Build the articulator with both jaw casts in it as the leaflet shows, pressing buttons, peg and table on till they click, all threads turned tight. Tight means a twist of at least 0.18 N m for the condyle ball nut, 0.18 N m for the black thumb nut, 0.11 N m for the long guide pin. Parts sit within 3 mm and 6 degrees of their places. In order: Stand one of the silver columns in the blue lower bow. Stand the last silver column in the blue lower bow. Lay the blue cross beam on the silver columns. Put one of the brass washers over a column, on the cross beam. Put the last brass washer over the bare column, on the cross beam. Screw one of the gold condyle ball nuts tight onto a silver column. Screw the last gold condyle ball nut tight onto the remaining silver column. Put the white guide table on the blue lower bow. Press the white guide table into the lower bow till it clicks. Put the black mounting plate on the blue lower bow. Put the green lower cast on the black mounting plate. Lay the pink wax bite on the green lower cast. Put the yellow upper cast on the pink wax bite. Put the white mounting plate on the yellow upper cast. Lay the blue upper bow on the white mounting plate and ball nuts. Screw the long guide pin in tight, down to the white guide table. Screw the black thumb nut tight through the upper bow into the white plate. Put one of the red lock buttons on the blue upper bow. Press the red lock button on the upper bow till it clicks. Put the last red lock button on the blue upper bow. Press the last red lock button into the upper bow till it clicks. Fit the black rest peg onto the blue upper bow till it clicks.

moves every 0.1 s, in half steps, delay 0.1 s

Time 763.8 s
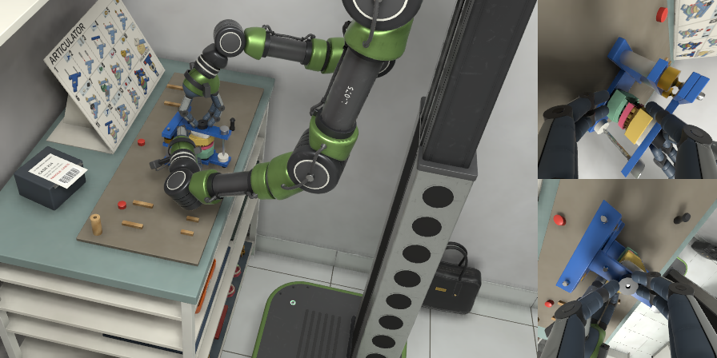C544 R478745557501600500593499537019t500481645i512515646m488519647e579694569 L471761547505557582468423556049t500534645i512467646m488467646e540693466

R502500498500408500500
R504500497500374500500
R501498496498360500500
R501496496496354503500
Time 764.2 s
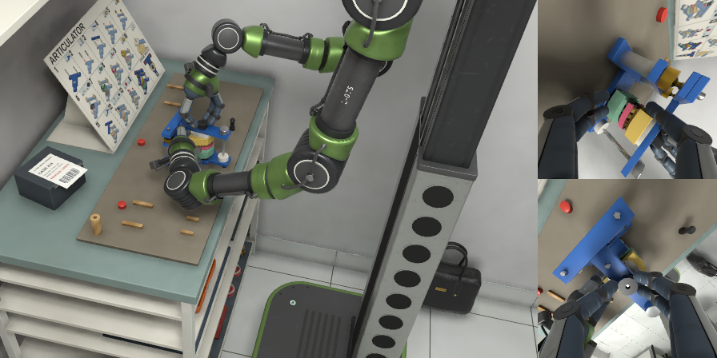C544 R478745557501600501576498564023t500479645i512517646m488520647e577694569 L471761547505557582468423556049t500534645i512467646m488467646e541693466

R502496498496352503500
R502498500498350500500i500502500m500500499
R504498497498366500500t500499501i500502501m500499500
R504496497498404498500t500503500i500498500m500497499
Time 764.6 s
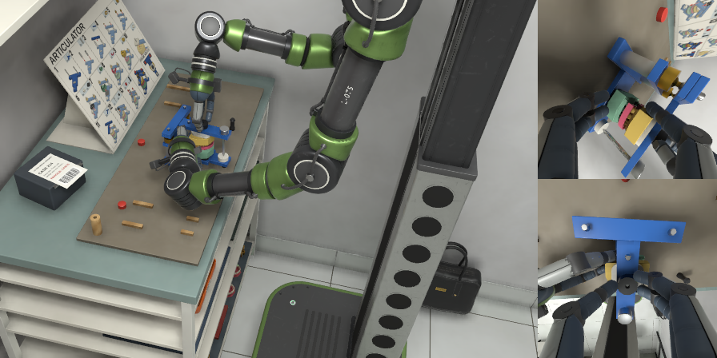C544 R478745556500600501507499600023t500478645i512517646m488520646e566693570 L471761547505558582469423556049t500534645i512467646m488467646e541693466

R504496497498462498500t500507498i500495499m500494499
R502498500500534500500t500510497i500492498m500492498
R502498500500592500500t500507497i500495498m500493498
R500498500500628500500t500505498i500496499
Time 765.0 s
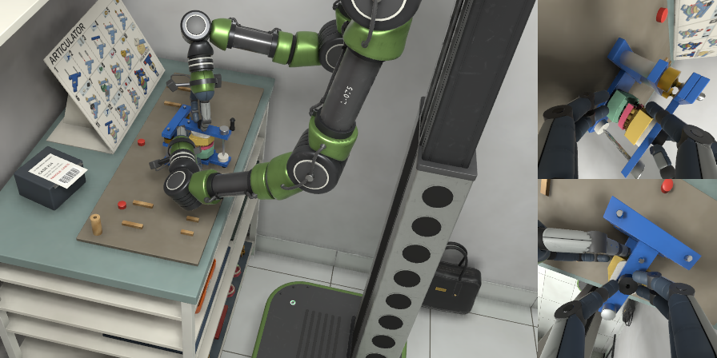C544 R478745556500600500474500597019t500481645i512515646m488518646e560693570 L471761547505557582469423556049t500534645i512467646m488467646e541693466

R500498500498642500500
R500498500498646500500t500506498i500496499
R500498500498648502500i500497499
R500498500500648502500t500505499
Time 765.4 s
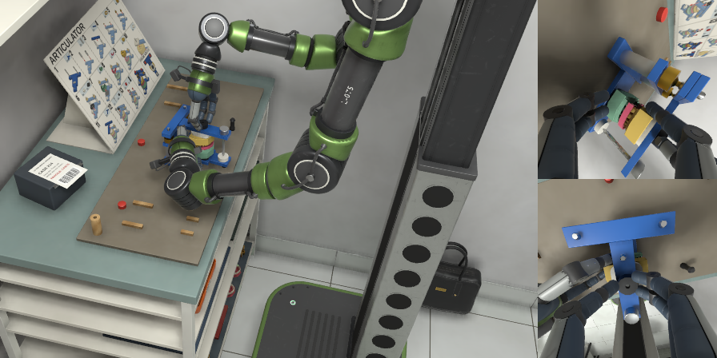C544 R478745556501600501544498590018t500480644i512514646m488518646e571694569 L471761547505557582469423556049t500534645i512467646m488467646e541693466

R498496500499632504500t500503499i500498499m500497499
R498496498499594504500t500501500i500499500m500499500
R498496498499538504500t500499500i500501500m500501500
R500498498498470502500t500498500i500502500m500501500
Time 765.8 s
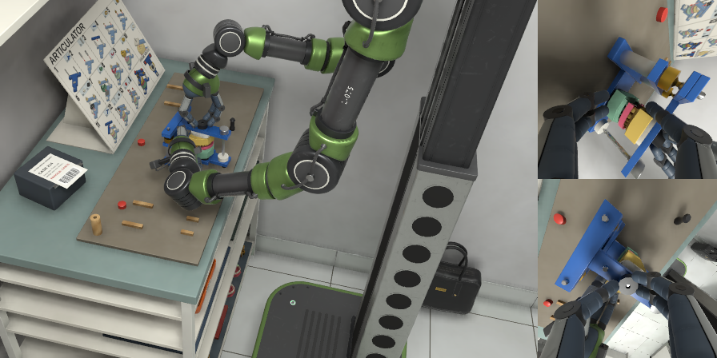C544 R478745557501600500593499538019t500480644i512515646m488519646e579694569 L471761547505557582469423556049t500534645i512467646m488467646e541693466

R502498498500414500500
R504498497500378500500t500499500
R503498495500360502500t500501500
R501498496498354502500
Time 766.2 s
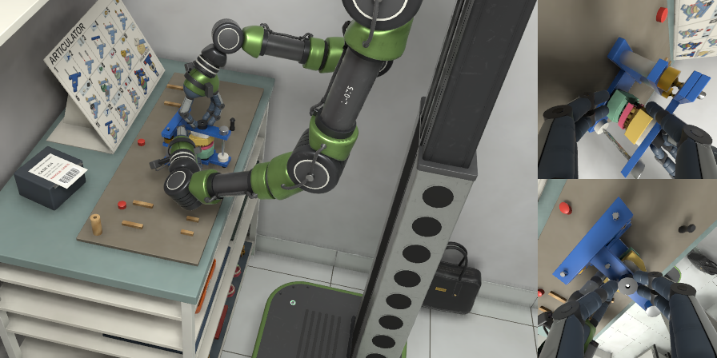C544 R478745557501600501578498563023t500478644i512517646m488520646e577694569 L471761547505557582468423556049t500534645i512467646m488467646e541693466

R502498498496350501500t500502500
R502498500496350501500
R504496499498362500500t500499501i500501501
R504496497498400500500t500502499i500498500m500497499
